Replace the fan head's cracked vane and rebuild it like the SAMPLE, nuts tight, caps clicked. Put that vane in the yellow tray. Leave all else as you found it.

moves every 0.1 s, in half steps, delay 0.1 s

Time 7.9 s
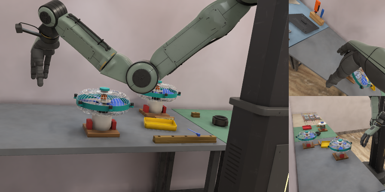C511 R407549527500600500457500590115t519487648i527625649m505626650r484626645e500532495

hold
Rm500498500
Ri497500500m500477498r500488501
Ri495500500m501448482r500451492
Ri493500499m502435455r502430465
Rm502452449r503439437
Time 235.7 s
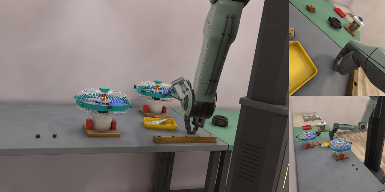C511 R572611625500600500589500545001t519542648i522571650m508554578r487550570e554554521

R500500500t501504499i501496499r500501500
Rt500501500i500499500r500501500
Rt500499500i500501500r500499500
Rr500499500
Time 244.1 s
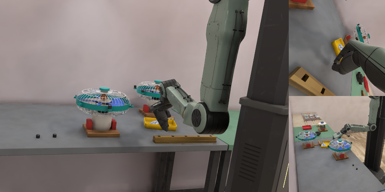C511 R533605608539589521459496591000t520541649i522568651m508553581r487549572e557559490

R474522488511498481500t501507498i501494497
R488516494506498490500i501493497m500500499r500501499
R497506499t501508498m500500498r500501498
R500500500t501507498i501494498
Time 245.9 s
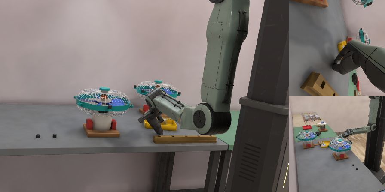C511 R529611606549583527458495591000t519542649i522569651m508553582r487549572e558559489

Rt501498500i500501500
hold
R502498499t501494500i500504499
R502496499t501491500i499509499m500500503r500499503
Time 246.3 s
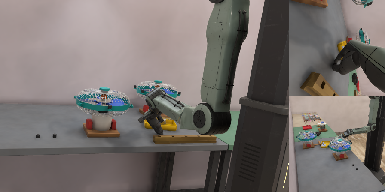C511 R529611606549583527458495591002t519541649i521571651m508553582r487549572e558559489

R500484500t500488500i498511499r500499505
R503470501t500494500i499508500r500499506
R508466498t499498500i499503500m499500503
R513468498t500501500
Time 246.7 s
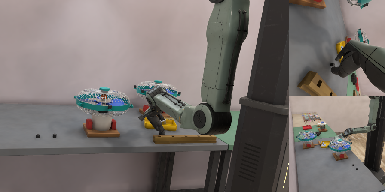C511 R529607606549583527458495590018t520530649i520581650m508553584r487548577e558558489

R509480500m500500503r500500501
Rt500501500m500500502
Rm500500502
Rm500500502
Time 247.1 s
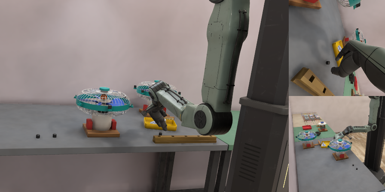C511 R531603606549583527458495591017t519531649i520581650m508553587r487548579e559558488

R500500500498502501500
R500496500495506509500m500500501
R503494501493510519500
R505494502492514524500
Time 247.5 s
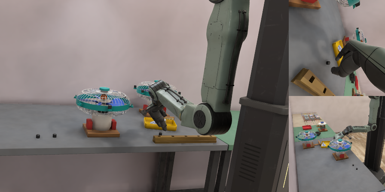C511 R531603606548584525460495591016t520531649i520581650m508553589r487548579e558558489

R507496501492514524500
R506498499491514527500
R506498499491516527500
R507500501491516527500
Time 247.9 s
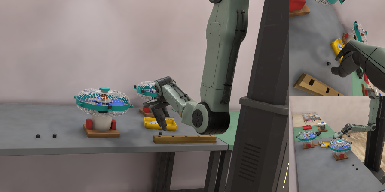C511 R531603605532593515470495595016t520531649i520581650m508553589r487548579e557559490

R507502501491516527500
R507502501491516527500
R507502501491514527500
R505502502491512522500
